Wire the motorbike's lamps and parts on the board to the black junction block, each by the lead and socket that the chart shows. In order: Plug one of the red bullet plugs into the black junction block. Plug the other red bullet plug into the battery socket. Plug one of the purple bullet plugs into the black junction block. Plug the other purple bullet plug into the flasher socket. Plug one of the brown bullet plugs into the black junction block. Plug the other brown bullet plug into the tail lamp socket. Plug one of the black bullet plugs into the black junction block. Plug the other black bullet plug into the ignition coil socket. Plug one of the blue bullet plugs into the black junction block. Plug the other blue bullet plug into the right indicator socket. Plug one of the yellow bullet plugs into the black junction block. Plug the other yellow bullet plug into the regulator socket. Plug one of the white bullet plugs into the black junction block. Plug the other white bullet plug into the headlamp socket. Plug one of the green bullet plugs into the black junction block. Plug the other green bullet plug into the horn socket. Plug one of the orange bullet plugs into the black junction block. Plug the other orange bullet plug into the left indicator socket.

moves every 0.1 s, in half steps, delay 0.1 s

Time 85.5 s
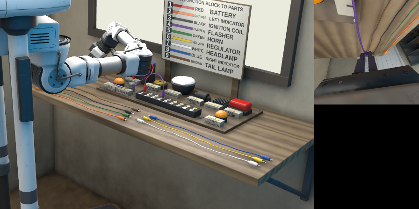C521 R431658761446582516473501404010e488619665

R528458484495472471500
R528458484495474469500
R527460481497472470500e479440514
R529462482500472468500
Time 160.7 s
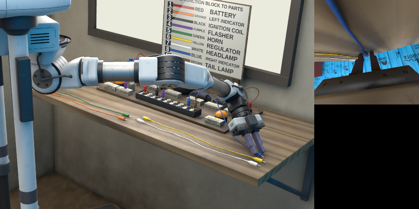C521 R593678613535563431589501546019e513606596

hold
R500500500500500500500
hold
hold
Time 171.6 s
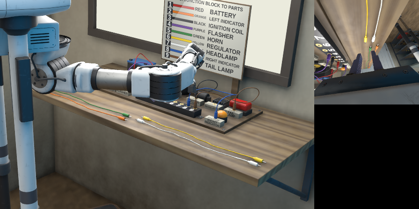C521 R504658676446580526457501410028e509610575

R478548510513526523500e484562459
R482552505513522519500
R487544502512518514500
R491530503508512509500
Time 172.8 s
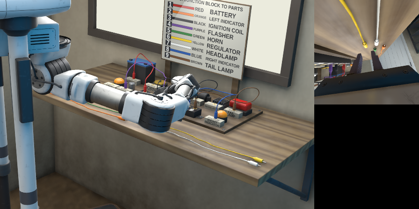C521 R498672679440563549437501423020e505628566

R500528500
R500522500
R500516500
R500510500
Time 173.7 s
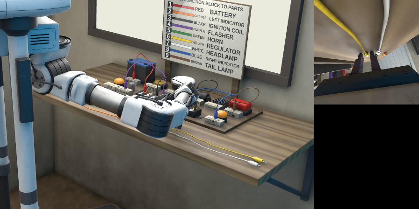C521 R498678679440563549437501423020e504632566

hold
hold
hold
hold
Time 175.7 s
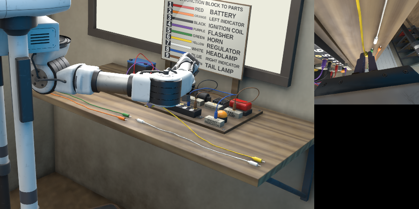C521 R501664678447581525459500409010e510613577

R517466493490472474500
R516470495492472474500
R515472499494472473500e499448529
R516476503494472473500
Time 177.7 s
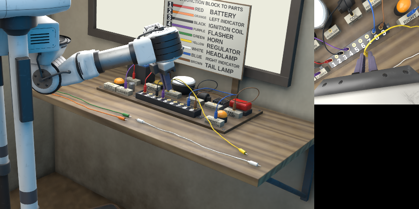C521 R518654696530594518554499416010e509586597

R517504525518472478500e501510477
R517504525519472479500
R519506525519474481500
R519514525518476483500
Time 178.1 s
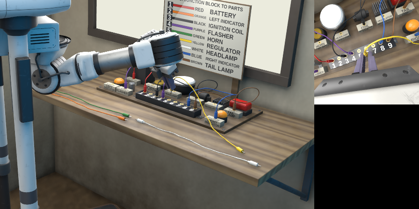C521 R522654701539585536569500428010e509588593

R521526526515480486500
R517534520511486491500
R512536514
R506524508
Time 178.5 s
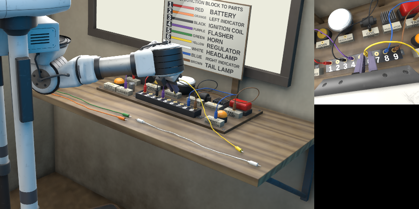C521 R525660706540578549578500437010e511595590

hold
hold
hold
hold
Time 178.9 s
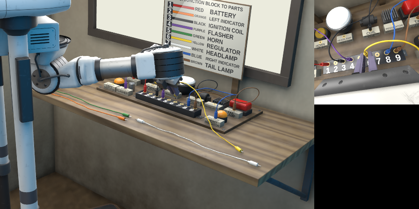C521 R526662706540577549577500437010e511598591

hold
R501502498
R501506498e499496502
R501510498501500498500
R500510500
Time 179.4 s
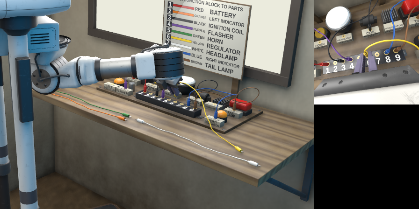C521 R526662706540577549577500437010e511598590

R500512500
R500512500
R500512500
R500512500
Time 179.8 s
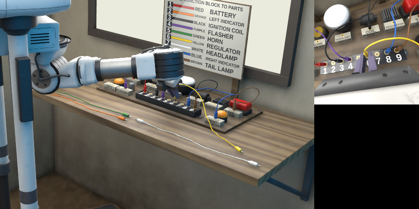C521 R526664706541577549577499437010e512599591

R500514500
R500516500
R500518500
R500518500
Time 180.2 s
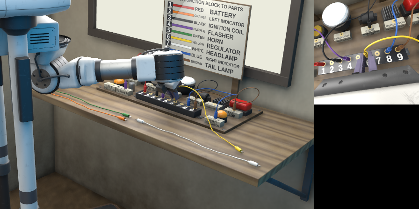C521 R526666706541577549577499437010e512600591

R500520500
R500524500
R502526501
hold
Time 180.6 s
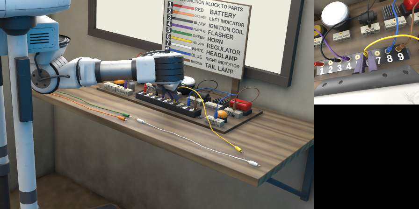C521 R526668706542576550577499437010e512602591

R502502501500500500500
R500502500499500502500
hold
hold
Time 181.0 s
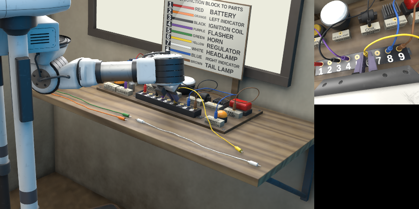C521 R526668706541576550578499437010e512602590

hold
hold
R500500500497500501500
hold
R500498500
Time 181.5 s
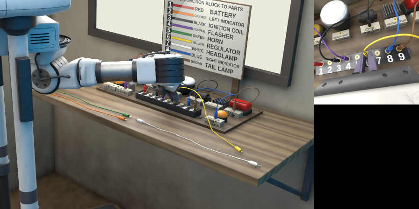C521 R526668706541576550578499437010e512602590

R500496500
hold
hold
R500496500500500500513
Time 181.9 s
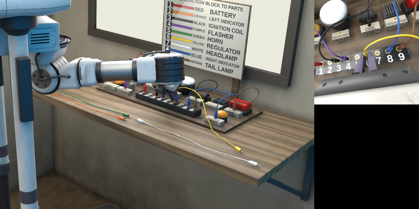C521 R526668706541577549578499437010e512602591

hold
hold
hold
hold
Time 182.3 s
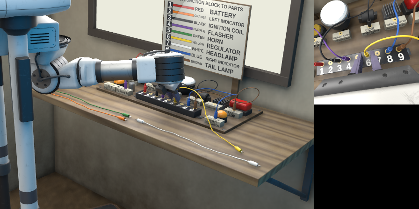C521 R526667706541577549578499437023e512601591

hold
R497494495
R491484489
R485468474497498503500
R483454456492492506500
R489452442486488510500e478442451
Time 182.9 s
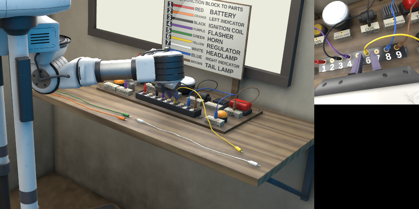C521 R524664704540578549578500437023e511599588

R502462435479482514500
R511472432475480517500
R516476432473478519500
R516476432471478518500
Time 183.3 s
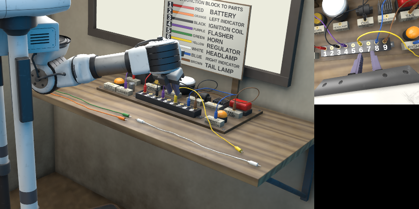C521 R524656691528587541584499446023e507589579

R516476432470476515500e488480484
R515476433470476515500e490480491
R519478435470478514500e494484498
R525484437469478511505e498488506
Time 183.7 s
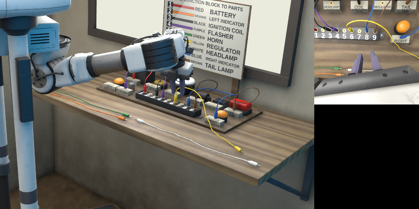C521 R527651677512596526592499461023e504586574

R529490438467478510500e503496511
R534494442468478508500e512518516
R539498445468480508500e514522521
R544506447468478507500e512508529
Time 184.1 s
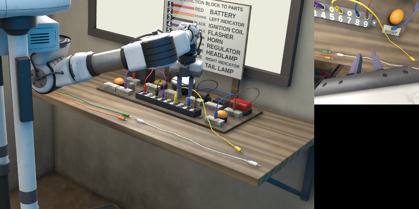C521 R532649664502600506597500476028e505586575

R548510448467478504500e509496537
R551512452466478502500e509496539
R553512452466478502500e508496540
R553514454466478500500e507496538
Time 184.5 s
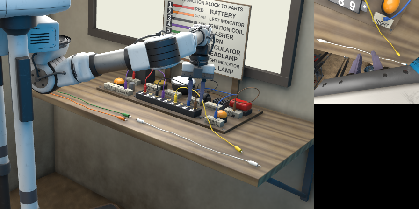C521 R542650654499599483600500491028e507587582

R553514454466478500500e505498535
R553514454467478498500e505500535
R553514454468478496500
R553512454468478494500
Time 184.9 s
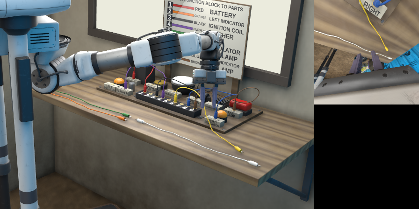C521 R552653644502592461600501506028e508587589

R553512454468478494500
R553514454466478493500
R553514454467478491500e503502522
R550518455470478490500e502500520
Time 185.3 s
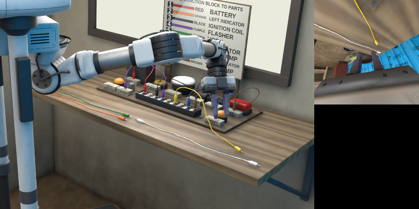C521 R563656635512581443598501522028e509588594

R548524455470478488500
R543538457470478488500
R535554463472480489500
R526558471478484491500
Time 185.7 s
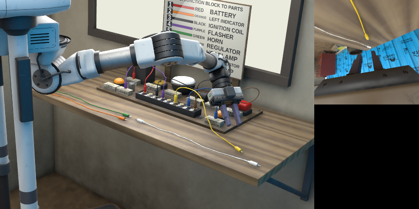C521 R573660625527566430593500536028e510590598

R517550480485488493500
R508530488491492495500
R504514495
hold
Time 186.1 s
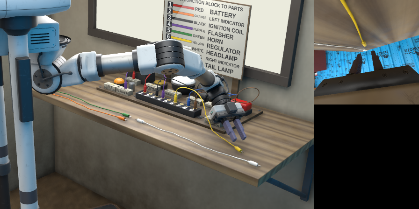C521 R577670621537555425590501544028e512596599

hold
hold
R498510499500500500492
R498522499e502508507
R500528500
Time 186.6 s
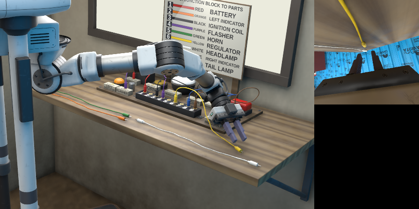C521 R577671621537555425589500545028e512596599

R501526503
R500524500
R500518500
R500512500
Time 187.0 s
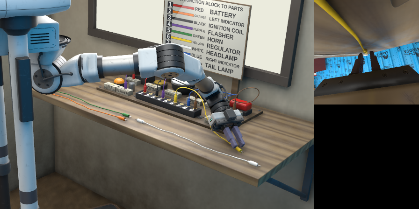C521 R577677621537555425589500545020e512599600

hold
hold
R500500500500500500480
hold
hold
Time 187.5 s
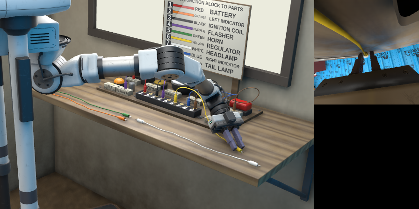C521 R577678621537555425589500545020e512600600

hold
hold
hold
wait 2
R501484504504502501500
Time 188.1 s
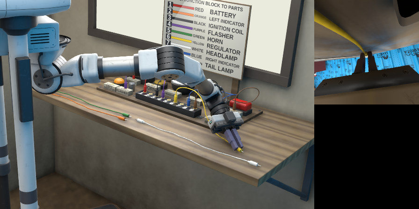C521 R577678621537555425589500545010e512600600

R499466508506506502500
R499440516511510504500
R498424525515512507500e492460499
R498414537522516509500e491456508
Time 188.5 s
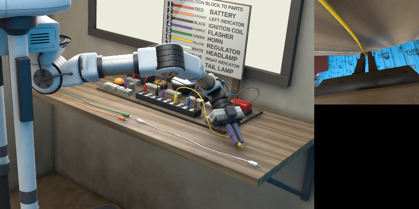C521 R577672623534558426591500542009e512597600

R496416551528520511500
R497422562530524510500
R495428566530524510500
R496432564531524508500
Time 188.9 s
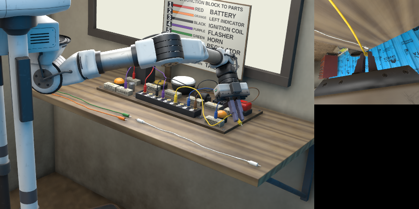C521 R576655632520573434596500529009e510591602

R497430562532524506500
R495430561532524504500e493482535
R494432563532524504500e488482536
R494434563533524502500e489484534
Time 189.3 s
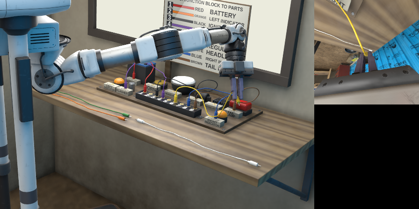C521 R575641645506586450599500512009e510588610

R495440561534524500500e492488531
R494448563534524500500e491488529
R494456563534524498500
R493466567533524496500
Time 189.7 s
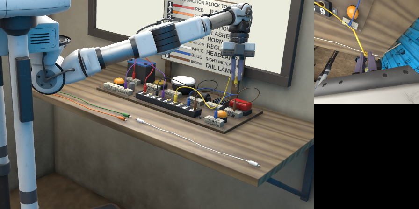C521 R574628658499596471600500495009e508585616

R491476566533524496500
R488488570533524494500
R490496570532524492500
R489506572532524492500
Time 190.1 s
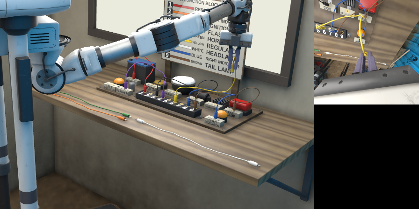C521 R572623672499600494598500478009e507584617

R488514576532522492500e504506468
R486524575531524489500
R486528575532524487500
R485530577530524485500
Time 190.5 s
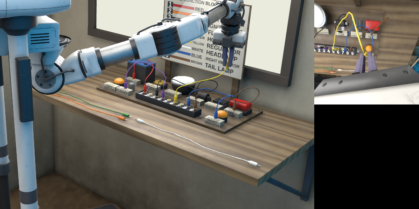C521 R570625687507599516592499462009e508586611

R485532577530524485500e506514475
R485540573529524482500e506512477
R486554563529524482500e506518475
R489582541524520485500e508530469
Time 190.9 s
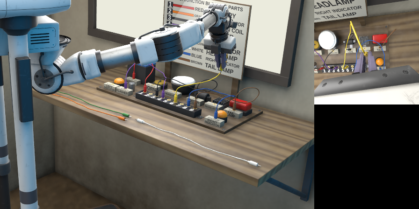C521 R567632702522592533584499446009e510589606

R492602518519514487500e510538470
R497606503511508491500e510542476
R498598499506504496500e508540488
R501576498
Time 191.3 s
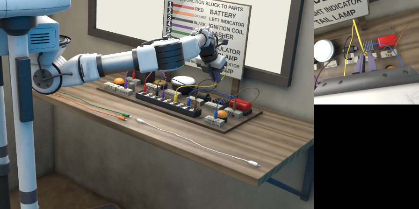C521 R565650708534584542578500437009e512595601

R501554498
R501528498
hold
hold
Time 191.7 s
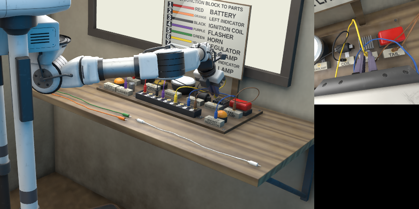C521 R565662708535583542577500437009e513601600

hold
R500502500
R500506500501500498500
R498510499
R498512499
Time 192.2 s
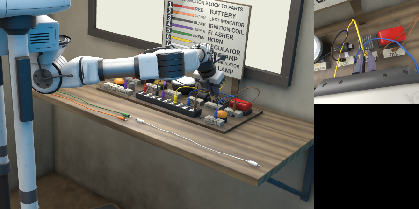C521 R566663708535583542577499437009e513601600

R500512500
R500512500
R500512500
R500512500
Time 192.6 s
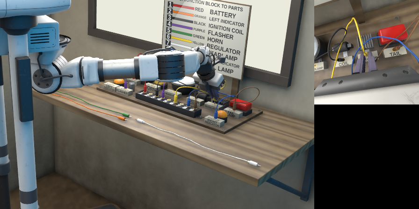C521 R565665708536583543577499437009e513603600

R500514500
R500516500
R500520500
R500520500e501504504
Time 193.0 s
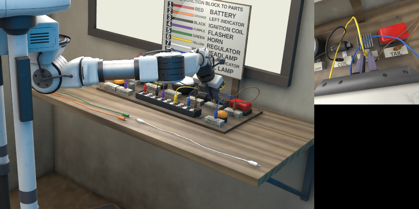C521 R565667708536583543578499437009e513604600

R500522500e499502502
R500526500499500502500
R500526500
hold
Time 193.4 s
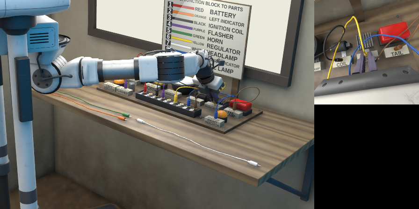C521 R565668708537582544577499437009e513604600

R500516500
R500510500
R500506500
R500500500
R500498500
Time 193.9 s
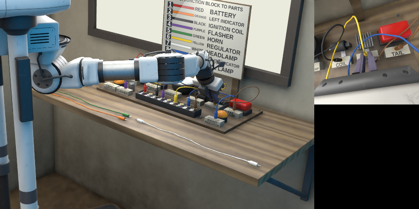C521 R565669708536582544577500437009e513604600

hold
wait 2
R500498500500500500513
hold
hold
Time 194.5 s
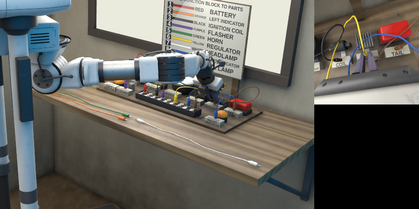C521 R565669708536583543577500437009e513604600

hold
hold
hold
R500500500
R496488494
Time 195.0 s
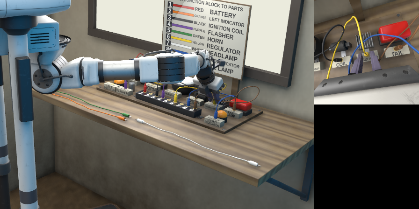C521 R565668708536583543577500437022e513604600

R490474486500502500500
R482448477497506503500
R477426474492510506500e491446489
R478404478488518511500e485426506
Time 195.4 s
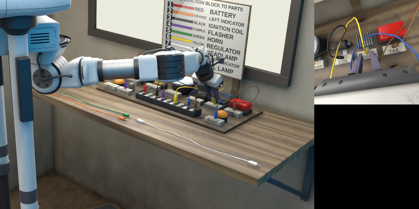C521 R563663705536583542576500435022e512601597

R480396483482524517506e484426530
R474408483481528521500e484436537
R463432478480530523500e488460530
R451460469482530524500e495486515
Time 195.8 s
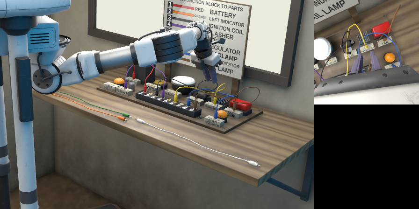C521 R559644701532591527566500425022e509587601

R442480464484530524500
R436494463486530525500
R436494463485530527500
R437496461487530527500e506514496
